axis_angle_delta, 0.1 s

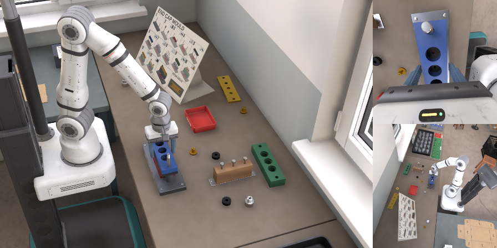R 344 -155 824, 0 0 -100, -100 -1 0, 70. Base. Camera 69 -1370 2015, 22 73 -65, 96 -29 0

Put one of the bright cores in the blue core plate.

position: 0.0 0.0 1.6
base: 0.0 0.0 0.0
